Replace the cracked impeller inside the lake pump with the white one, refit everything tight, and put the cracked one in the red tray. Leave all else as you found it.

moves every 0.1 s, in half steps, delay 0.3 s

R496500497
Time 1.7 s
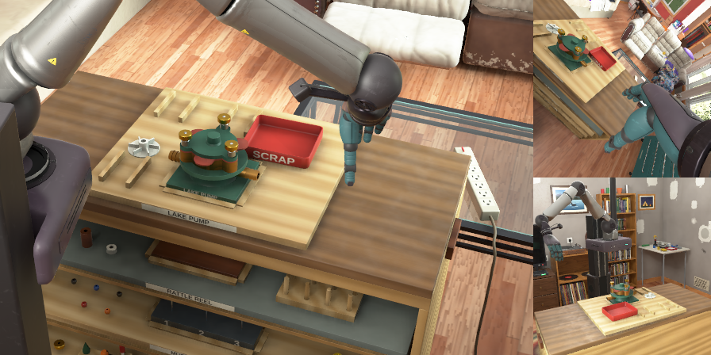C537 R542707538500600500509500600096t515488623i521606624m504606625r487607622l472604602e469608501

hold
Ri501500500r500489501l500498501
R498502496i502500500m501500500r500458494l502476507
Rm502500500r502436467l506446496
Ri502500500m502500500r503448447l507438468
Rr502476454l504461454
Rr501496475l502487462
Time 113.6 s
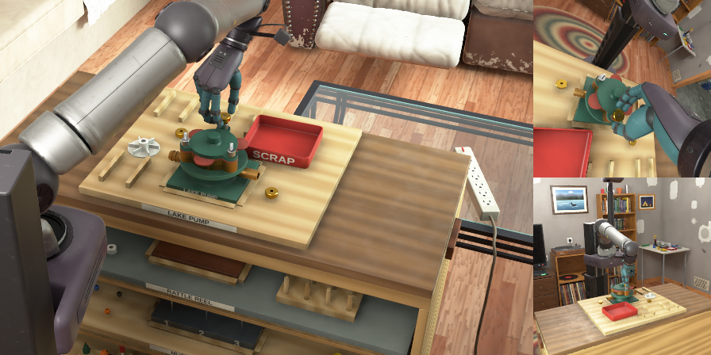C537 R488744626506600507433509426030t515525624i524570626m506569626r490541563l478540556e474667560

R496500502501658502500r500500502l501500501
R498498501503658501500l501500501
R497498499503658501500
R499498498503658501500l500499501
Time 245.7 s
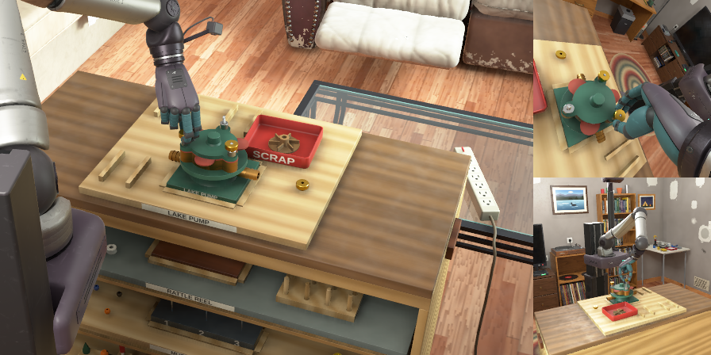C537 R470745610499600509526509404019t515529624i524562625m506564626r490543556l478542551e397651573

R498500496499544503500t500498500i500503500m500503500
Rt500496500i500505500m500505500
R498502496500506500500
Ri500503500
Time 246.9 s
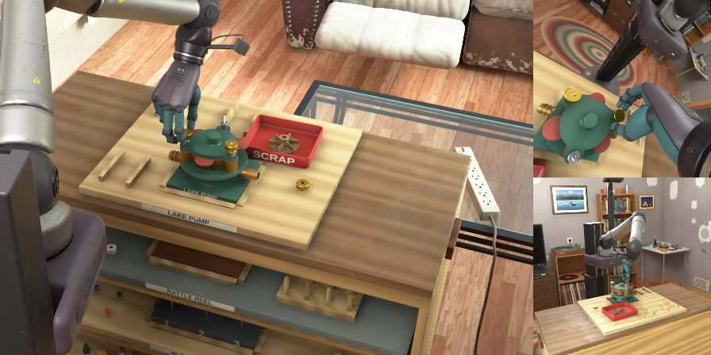C537 R470745610504600507457508410030t515524624i524569625m507570626r490541561l479539556e409658580

Rr500500502
Rr500499501
hold
R500500496500486500500
R502500495502442499500
R502500495502396499500
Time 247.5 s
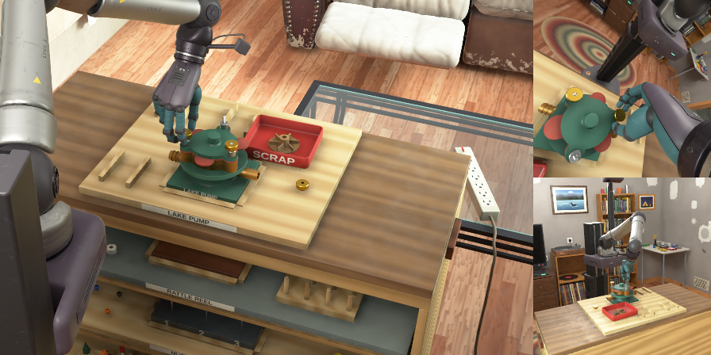C537 R470745610504600507457508410030t515524624i524569625m506569626r490541565l479539560e410658580

R501500497502362499500
R501500497500348500500
R502498499499342498500
R504498498499342498500
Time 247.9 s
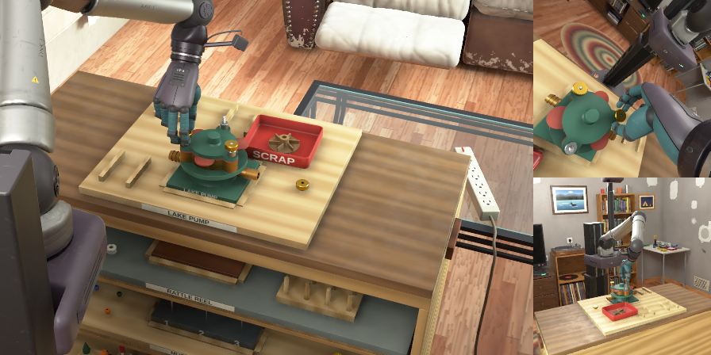C537 R470745610502600509480509402030t515524624i524569625m506569626r490540566l479539560e406657579

R502498499499340498500
R502500499499342498500
R502500499499342498500
R500500500501346497500
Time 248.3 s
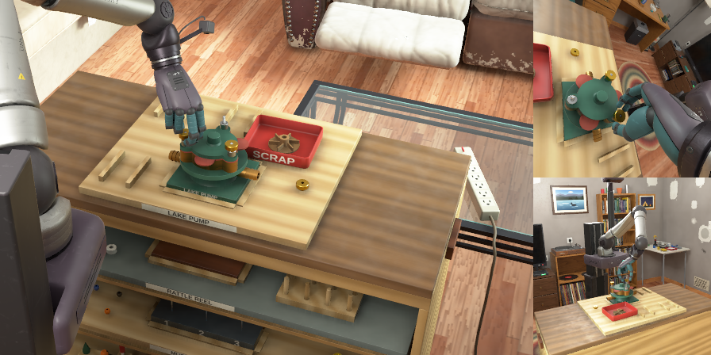C537 R470745610494600508561510422030t515524624i524569625m506569626r490540566l479539560e395647570

R499498498502356499500
R499498498502368499500
R499498498502386499500
R502496499504406498500e619474461
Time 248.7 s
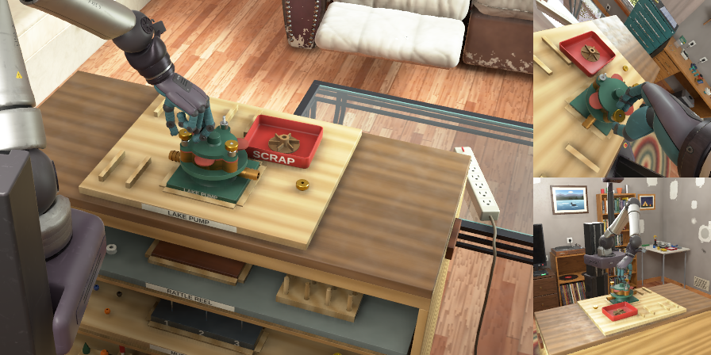C537 R470745610490600500600510498030t515524624i524569625m506569626r490540566l479539560e397634556

R501496497504420498500
R501496497503430501500e612496469
R501498497503432501500
R501498497501432502500e618512468
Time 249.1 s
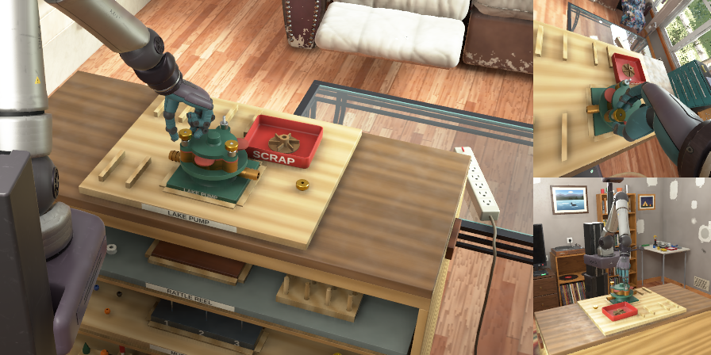C537 R470745610492600494579510561030t515524624i524569625m506569626r490540566l479539560e416625544

R503498496503432501500
R503498496501432502500e615526472
R503498496503430501500e609532477
R501498497501420502500
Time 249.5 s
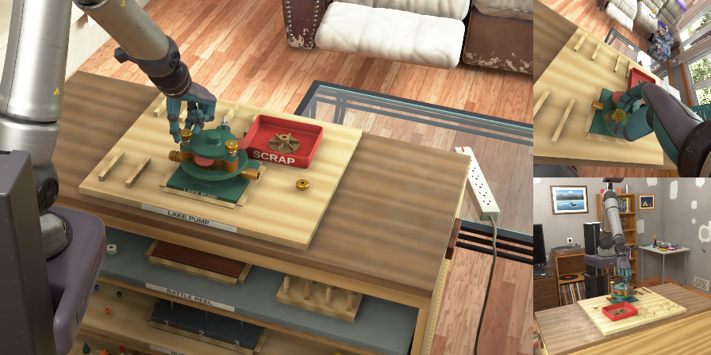C537 R470745610496600492549509587030t515524624i524569625m506569626r490540566l479539560e433623534

R498500496501396502500
R498500496501374502500
R500498496504356503500
R502498495504348503500
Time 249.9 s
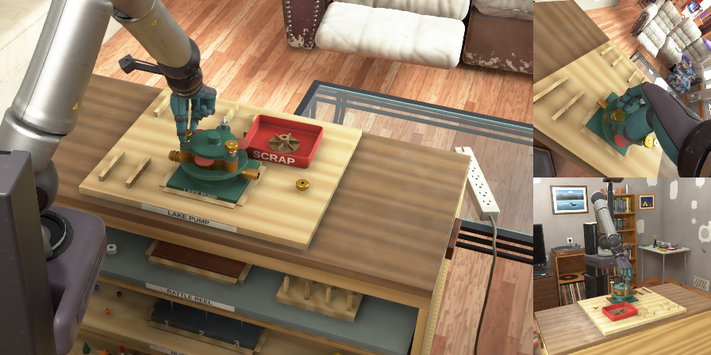C537 R470745610499600490512510599030t515524624i524569625m506569626r490540566l479539560e450626526

R503498492503344501500
R500500491500342500500
R500502491500342500500
R498504492498342501500
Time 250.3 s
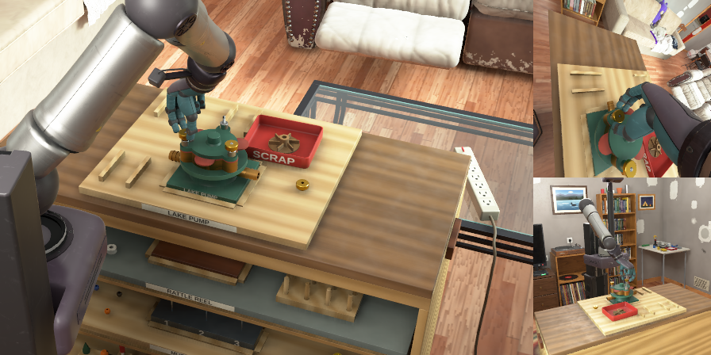C537 R470744610505600492441509580030t515524624i524569625m506569626r490540566l479539560e472638520

R500504491498344501500
R499502494497344499500t500504501i500496501m500495500
R499502494499344498500
R497500495498356496500t500504500i500495500m500494500
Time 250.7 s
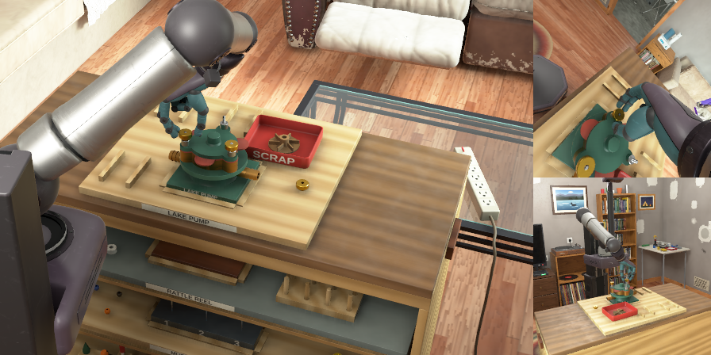C537 R470744610509600500400509505030t515524624i524569625m506569626r490540566l479539560e482651529

R500500496496400497500i500498499m500498499
R500500496497462499500t500507498i499496499m500497498r500500499l500500499
R501500497497540499500t501512496i499495498m500495497r500500497l501500497
R498502496500600500500t501514496i499494498m500493497
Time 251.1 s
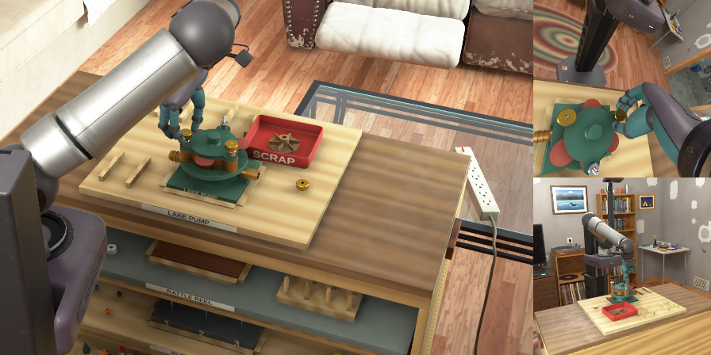C537 R470744610505600507432509427023t515527625i524565626m506565626r490540566l479539560e481658542

R499500498500636500500t501511497m500495498r500500497
R497500499500652500500t502512497m500494498r500500497l501500497
R497500499500656500500t503514496i499494498m500493497
R498500501500658500500i499493498m500492497r499500497
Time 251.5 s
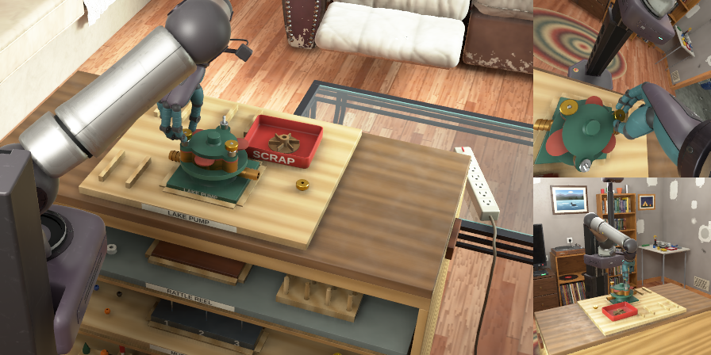C537 R470745610506600506431509428020t514530624i524564625m506565625r491540563l479539557e480658543

R500500500503658501500r499500497l500500498
R500500500503658501500l500500498
R502500499503658501500r500501498
R502500499500656500500t501514496l500501498
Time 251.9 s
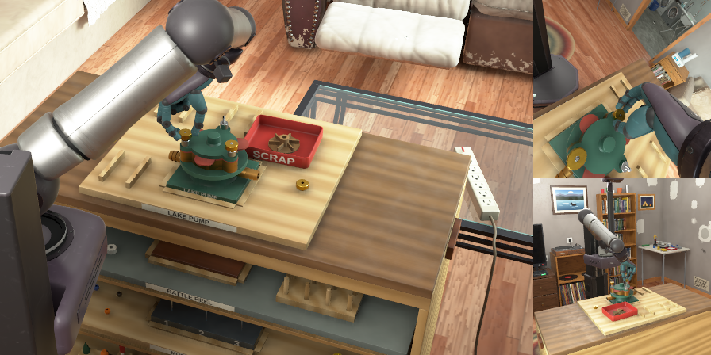C537 R470745610509600499401509504019t515530624i524564625m506564625r491540560l480539555e481651530

R502500499502654499500
R503502496502646499500
R503500496504624498500m500494498r500501499l500501499
R504500496502600499500
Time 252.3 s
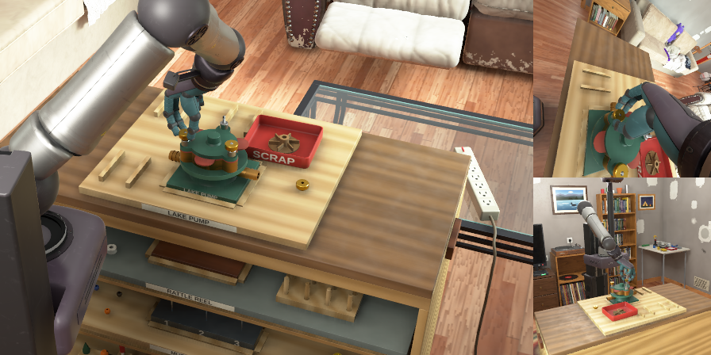C537 R470745610505600492440510580019t516530624i524564625m506564625r490540558l479539552e471637520

R504500496502582499500e398478577
R503500496502574499500r499501499l500501500
R503502496502570499500e393496586
R503502496500568500500
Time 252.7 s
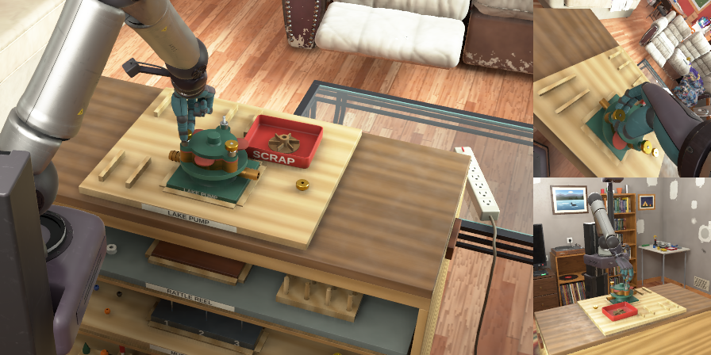C537 R470745610499600491510510599019t516530624i524563625m506564625r490541557l478541551e451626525

R503502496499566498500e388512589
R503500496499566498500
R502502495499568498500e391528586
R504502494497580499500e386540590
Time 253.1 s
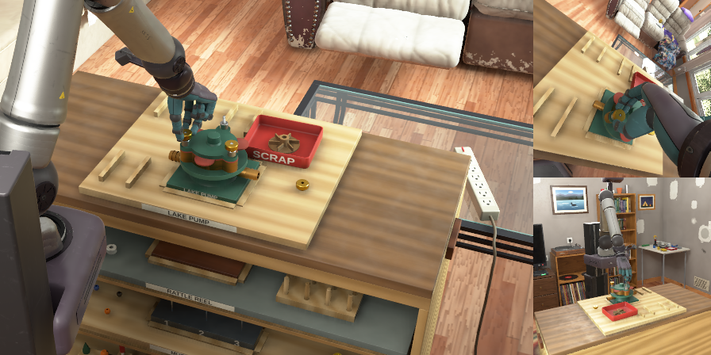C537 R470745610495600493549509587019t516530624i524563625m506564625r490542556l478542551e434623534

R504502494497594499500
R504502494496610497500
R504500494498628496500e387584605
R504500494498642496500
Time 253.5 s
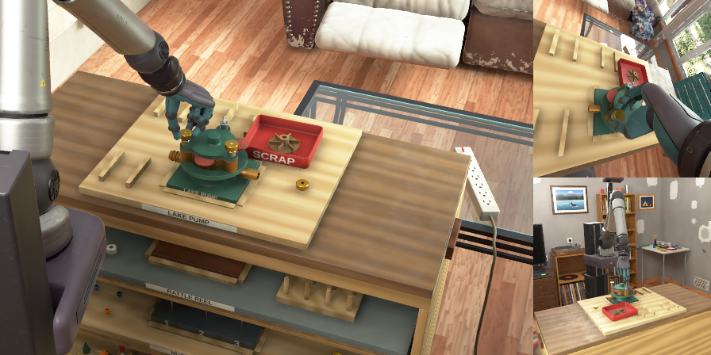C537 R470745610492600495578509562019t516530624i524563625m506564625r489542556l478542551e417624543

R503502492499652498500
R501502493497656499500
R501502493497656499500
R499502494496656502500
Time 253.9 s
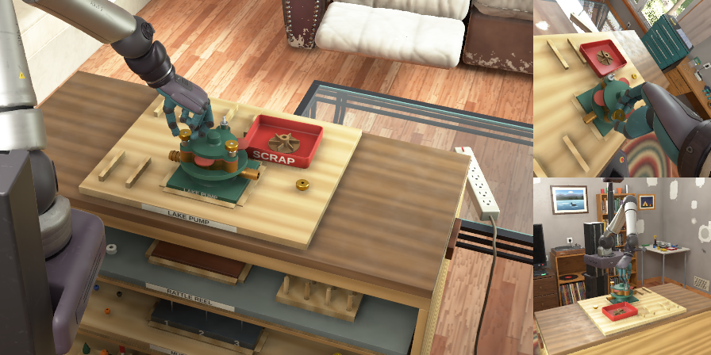C537 R470745610491600501600509499019t516529624i524563625m506563625r489542556l478542551e398633555

R499502494498656501500
R499502494499656503500
R499502494499656503500
R497502495498640505500t501509497i499497499m500496498
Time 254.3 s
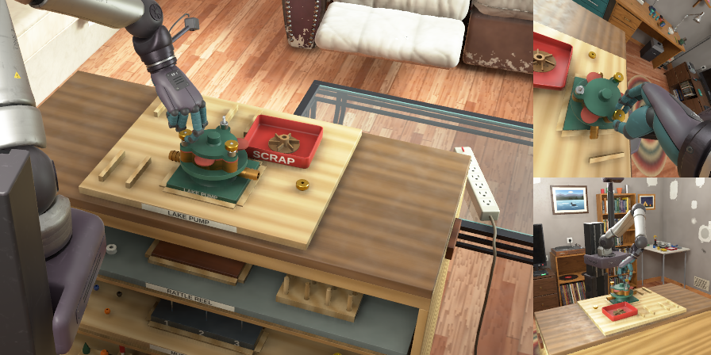C537 R470744610496600508563509423019t515529624i524563625m506564625r489542556l478542551e394647569

R499502494498602505500t500501500i500499500m500499500
R500502496498562505500t500498500i500502500m500502500
R500502496499528503500t500496500i500504500m500504500
hold
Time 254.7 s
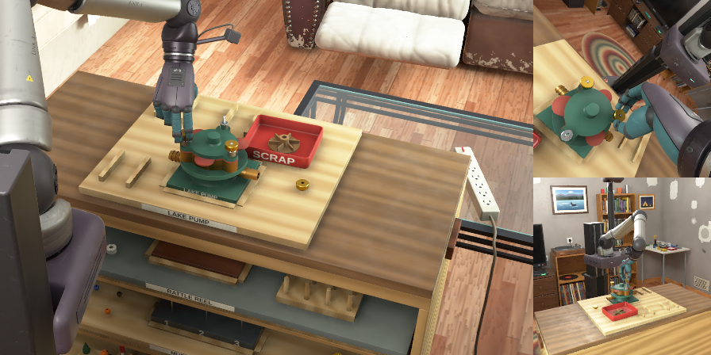C537 R470745610504600509483510402019t514529624i524563625m506564625r489542556l478542551e405657579

Ri500502500
Ri500501500r500499502l500499501
Rt501499500i500501500m500501500r500499504l501498503
Rl501497504
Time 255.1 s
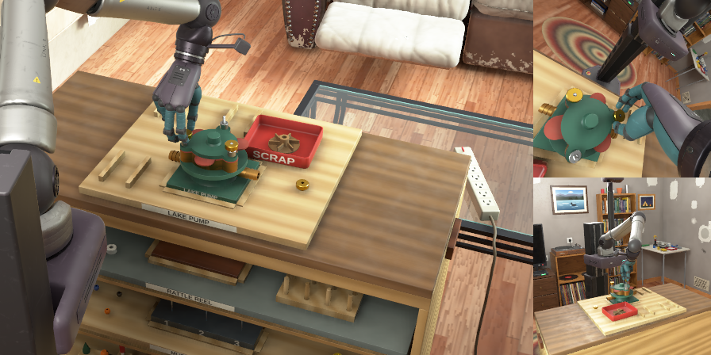C537 R470745610504600507457508410027t514526624i524567625m506568625r489542556l478542551e410658580

Ri499501500r500499507l501499505
R500500496500482500500
R500502496502438499500l500500502
R500502496502392499500i500501500r500500502l500500502
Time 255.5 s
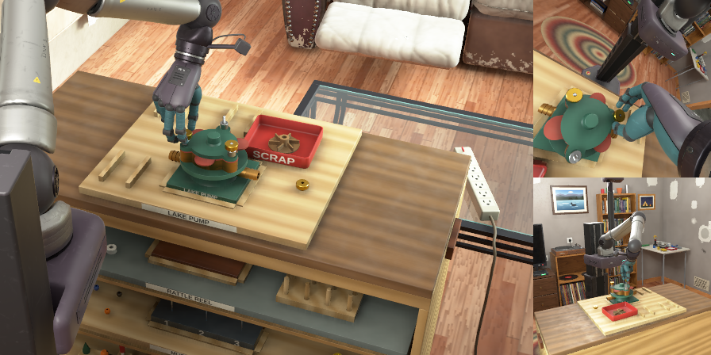C537 R470745610504600507457508410029t515525624i524568625m506569625r490541560l478539554e410658580

R501500497502360499500r500500502
R501498497500346500500l501500502
R504498498499342498500
R504500498499342498500
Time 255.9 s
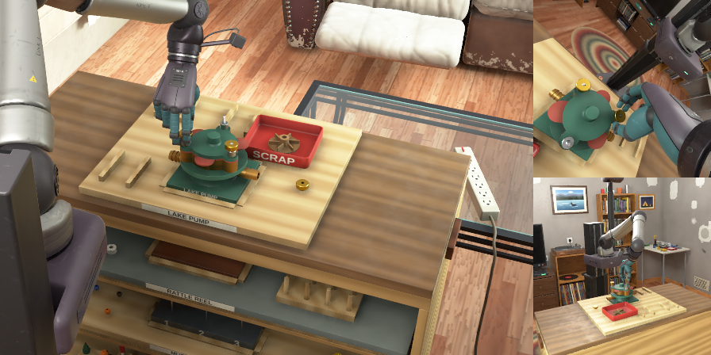C537 R470745609501600509492509401030t515524624i523569625m506569625r490540565l478539558e406657579

R502500499499342498500
R500500500499342498500
R500500500499342498500
R500500500501346497500
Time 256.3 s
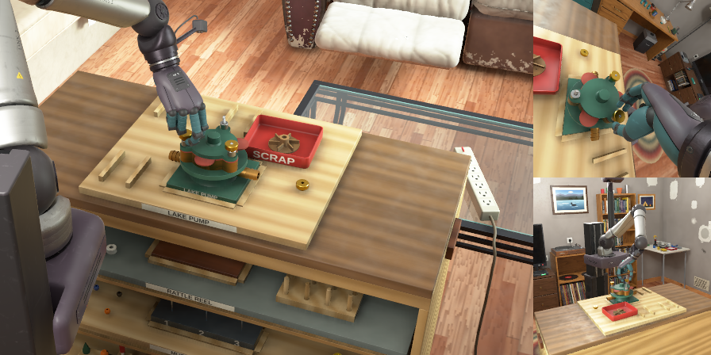C537 R470745610493600507571510430030t515524624i524569625m506569625r490540566l479539559e395647569

R499498498502358499500
R499498498502370499500
R501498497502388499500
R502498499504406498500e621476460
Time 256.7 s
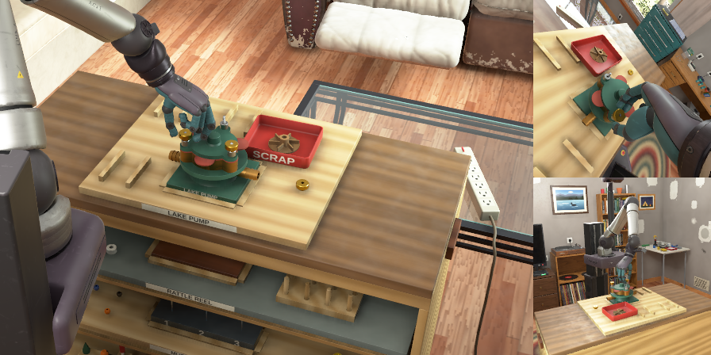C537 R470745610490600498599510510030t515524624i524569625m506569625r490540566l479539559e397634556

R501496497504422500500
R501496497503430501500e614496468
R501498497503432501500
R501498497502432499500e619512470
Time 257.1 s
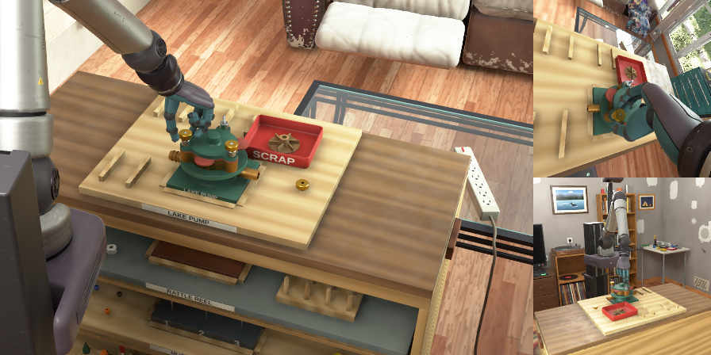C537 R470745610493600493574510566030t515524624i524569625m506569625r490540566l479539559e416625544

R503498496503432501500e618520468
R503498496501432502500
R503498496501430502500e608534475
R501500497501418502500
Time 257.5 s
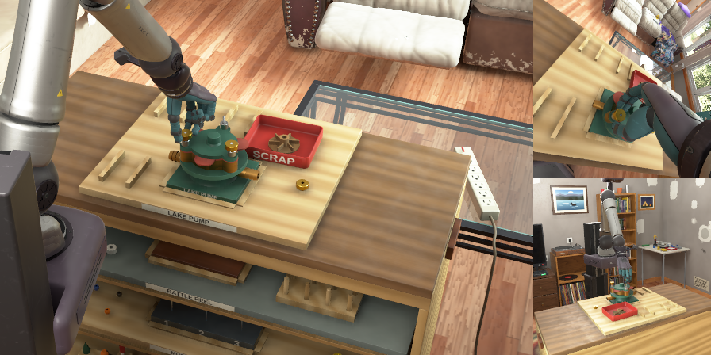C537 R470745610496600492544509589030t515524624i524569625m506569625r490540566l479539559e434623534

R498500496501394502500
R498498496504372503500
R502498495504354503500e640600502
R502498495504348503500
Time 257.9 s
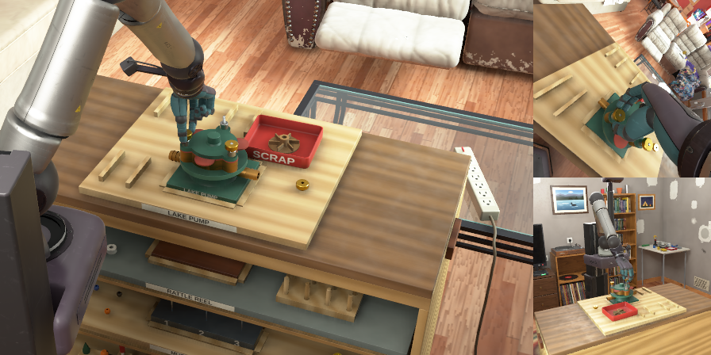C537 R470745610500599490504510599030t515524624i524569625m506569625r490540566l479539559e451626525

R501500493501344502500
R499502494500342500500
R500502491500342500500
R500502491500342500500
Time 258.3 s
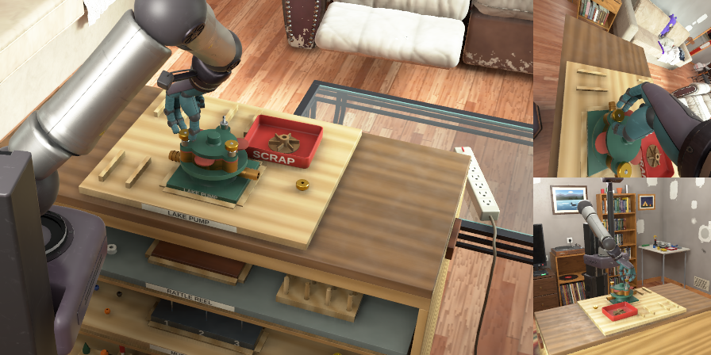C537 R470745610506600494431509572030t515524624i524569625m506569625r490540566l479539559e472638520

R500502491497344499500
R499502494497344499500t500504500i500497500m501496500
R497502495497344499500
R497502495497360499500i500497500m500496500
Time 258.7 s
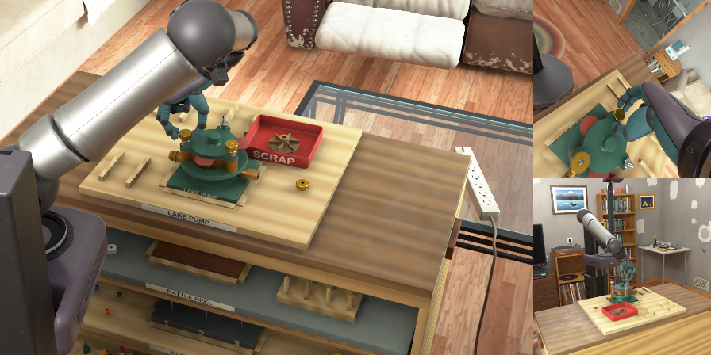C537 R470745610508600502401509492030t515524624i524569625m506569625r490540566l479539559e482652530

R498500496499406498500t500503501i500497501m500501500
R498500496499470498500t500500501i500497500
R498502496499546498500i500501500m500499500e507524514
R496502497499604498500t500505498i500499499m500495499r500500499l500500499
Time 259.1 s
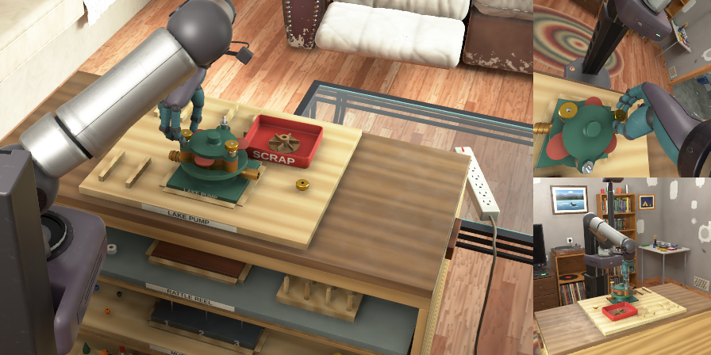C537 R470745610505600507440509421024t515528624i524566625m506566625r490540566l479539559e481658543

R499502498500638500500t500507498r500500497l500500497
R499500498500652500500t500510497i499495499m500494498l501500497
R498500501501656502500t501510497m499493498r500500497
R498498501501658502500t501511497i499495499m499492497r500500497l501501498
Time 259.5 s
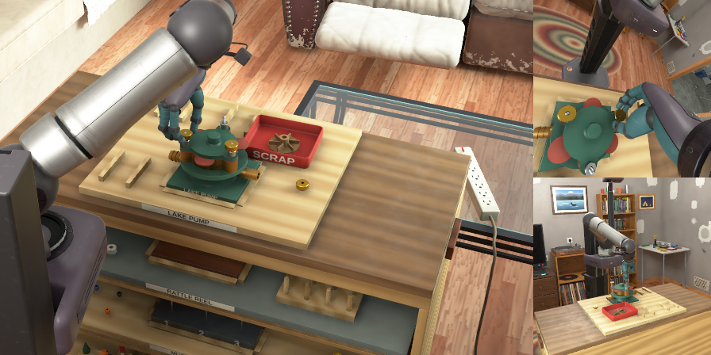C537 R470745610507600505423509437022t515528624i524565625m506566625r490540566l479539559e481658542

R500498500501658502500t502513497i500495499m499491497l500500498
R500498500502656499500t501512497r500500497l500500498
R500500500502656499500t500510497i500496499m500493498r500500497l500500498
R502500499502654499500i499496499l500501498
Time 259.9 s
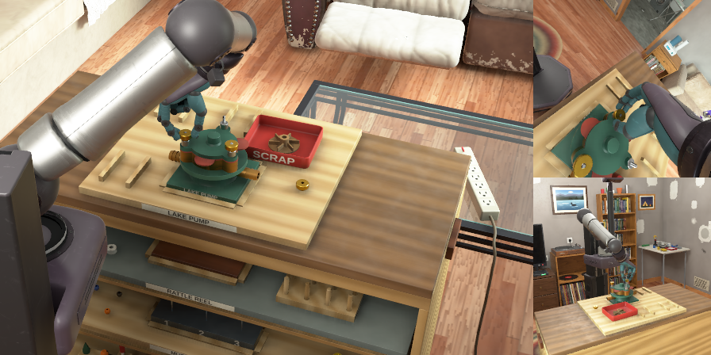C537 R470745610509600497402509518020t516530624i523564625m506565625r490540562l479540555e482651530

R504500498502652499500r500501497l500501498
R504500498502642499500t500513497i499496499
R504500496502620499500t500515496i499495499m500492497r500501498l500501499
R504500496504598498500t500513497i499496499m500493498r500501498l500501499
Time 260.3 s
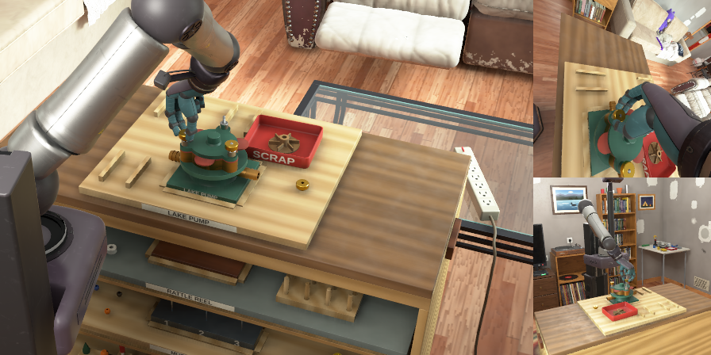C537 R470745610504600491452510587020t516529624i524563625m506564625r490540559l478540553e471637520

R504500496502582499500t500515496i499495499m500492497e394478579
R504500496502574499500t500516495i499494498m499491497r500501499
R504502496500570500500r500502499e390496588
R504500496500568500500e387504592
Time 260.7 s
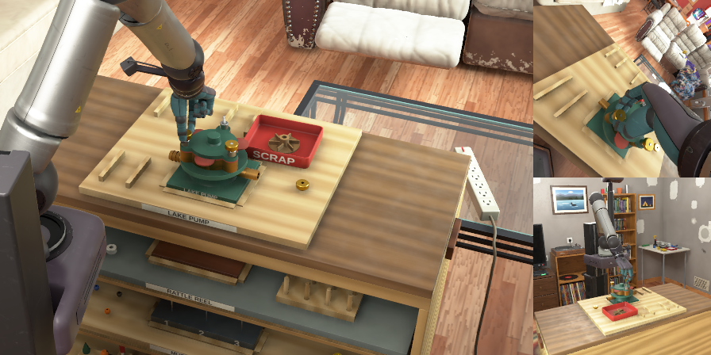C537 R470745610498600490511510599019t516530624i523563625m507564625r490541557l478541552e452626525

R504500494499566498500e386512590
R504500494499566498500t500513496i500496499m500493497
R504502494499572498500t499510497i500497499m500494498e387530587
R504502494499586498500t499511497i499496499m500493497
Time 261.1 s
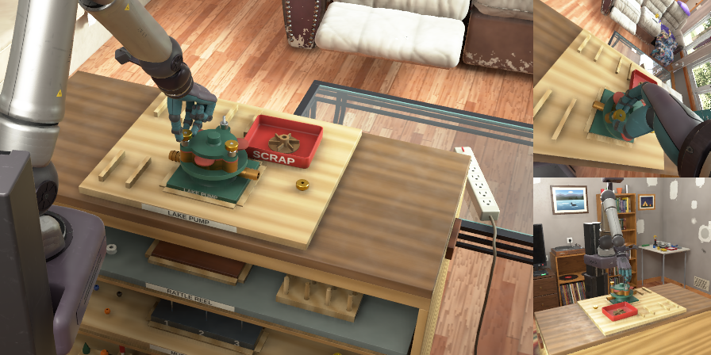C537 R470745610494600493553509584019t516530624i523563625m506564625r490543556l478542551e434623534

R504502494499600498500t499513496i499495498m500492497e377556594
R504500494499618498500t500515495i499494498m500491496
R504500494499634498500m499491497
R503500492499646498500m499491497
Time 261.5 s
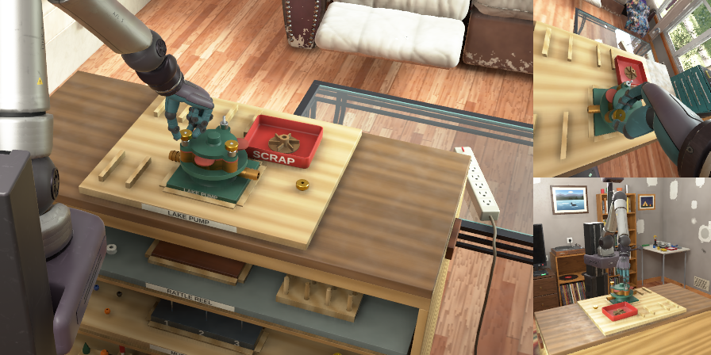C537 R470745610491600495583510555019t516530624i524563625m506565625r490543556l478542551e416625544

R503500492499652498500
R500500491499656498500
R498502492498656501500
R498502492498656501500
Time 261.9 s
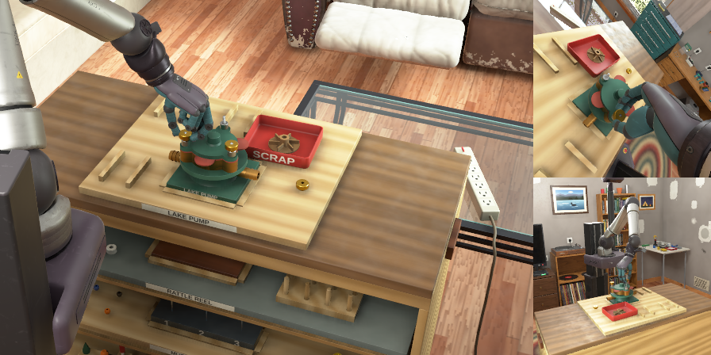C537 R470745610491600502598509484019t516529624i524563624m506564625r490543556l478542551e397634556

R498502492499656503500
R497502495499656503500
R497502495500656504500
R497502495500634504500t500508498i500498499m500496498
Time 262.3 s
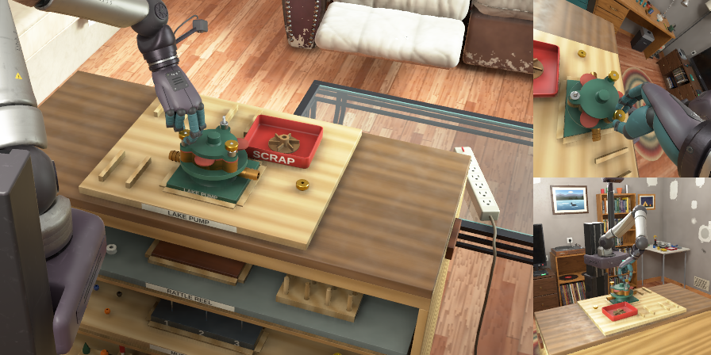C537 R470745610497600508551509414019t516529624i524562624m506564625r490543556l478542551e394648570

R498500496500596504500t500499500i500499500m500499500
R498500496500554504500t500498500i500502500m500502500
Rt500497500i500504500m500504500
hold
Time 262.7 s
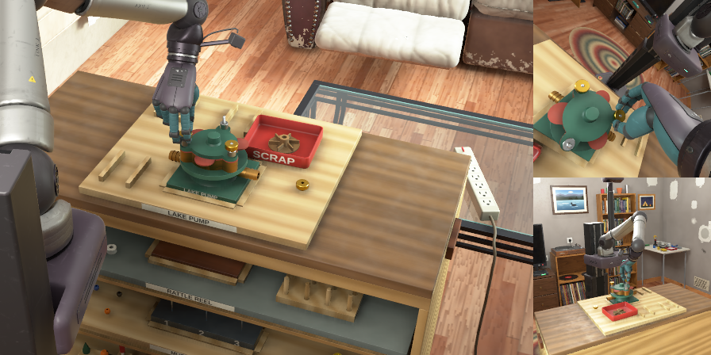C537 R470745610504600508472509404020t515529624i524562624m506564625r490543556l478542551e405658579

hold
Rm500502500r500499501l500500501
Rt500499500i500502501r500498504l501498503
R501502497502492499500i500502501l501498505
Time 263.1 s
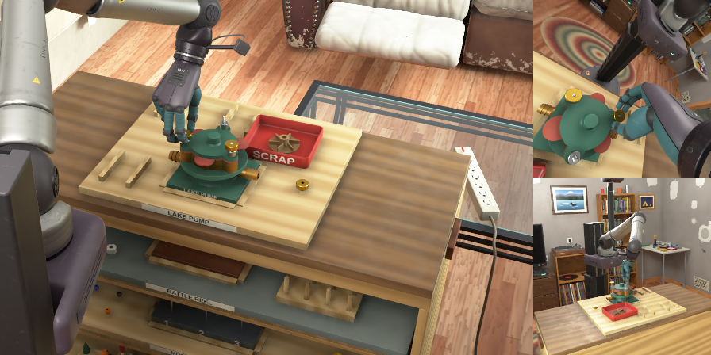C537 R470745610504600507457508410027t515525624i524566624m506568625r490543556l478542551e409659581

R503502496502454499500i500502501r500498506l500499503
R503502496502410499500i500501500r500500504l500500502
R501500497500374500500i500501500r500500502l500500502
R501500497500358500500r500500502
R501500497499352498500r500500502
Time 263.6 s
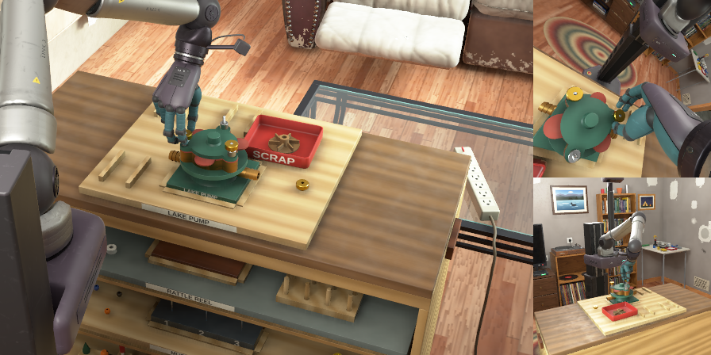C537 R470745610503600508462509408029t515525624i524568625m506569625r490541560l478540555e409658580

R501500497499350498500l500500502
R501498497499350498500r500500502
R502498499499350498500
R502500499500352500500l501500501
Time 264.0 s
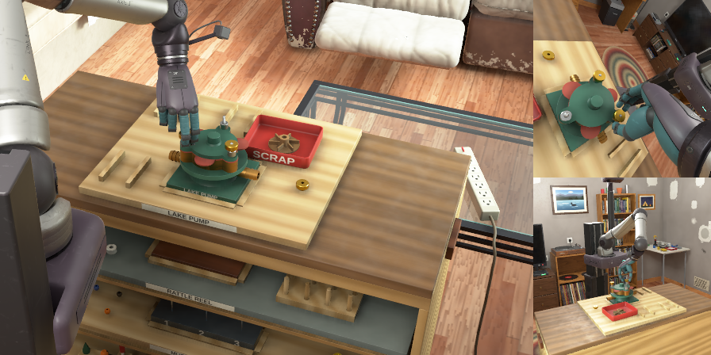C537 R470745610497600509534509406030t515525624i524569625m506569625r490541563l478540557e398652574

R502500499502352499500r500499501
R502500499502354499500
R499500498502358499500
R499500498502376499500
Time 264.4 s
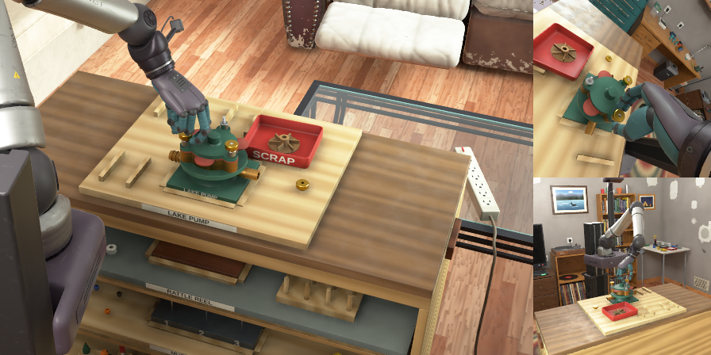C537 R470745610491600503592509463030t515525624i524569625m506569625r490541565l478540559e394640562

R499498498504398498500
R500496500504416498500e611480467
R501496497502424499500
R501498497502428499500e616496469
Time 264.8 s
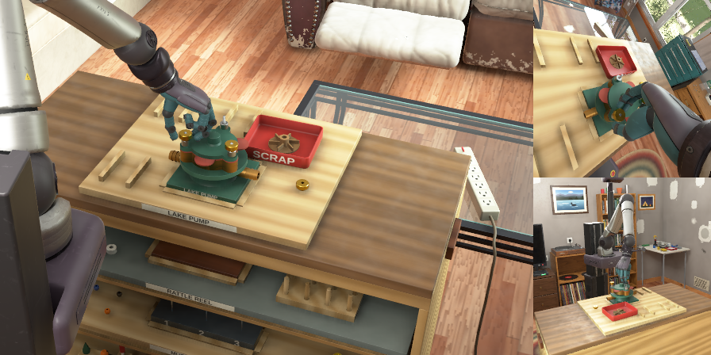C537 R470746610491599495591510540030t515525624i524569625m506569625r490540566l479540559e407628549

R503498496503432501500
R503498496503434501500e620512467
R503498496501434502500
R501500497501430502500e619530470
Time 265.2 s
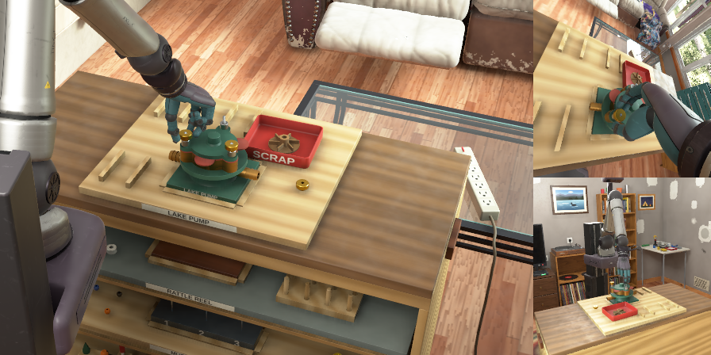C537 R470746610494600492564510576030t515525624i524569625m506569625r490540566l479540559e425623539

R501500497501418502500
R501498497501406502500e635554466
R500496496504390503500e638568472
R500496496504374503500
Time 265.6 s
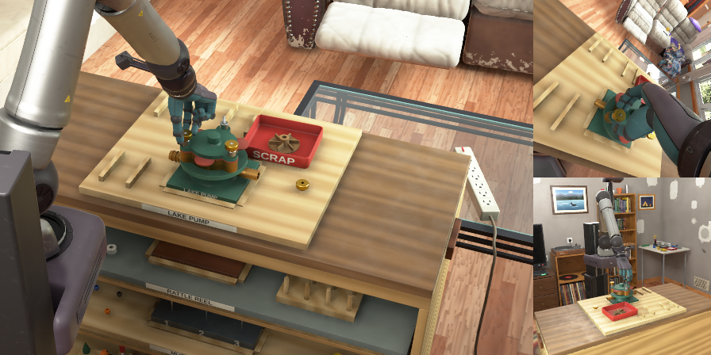C537 R470745610498600491531510595030t515525624i524569625m506569625r490540566l479540559e443624529

R500498496504362503500
R500500496501354502500
R501502493501352502500
R500502491500352500500
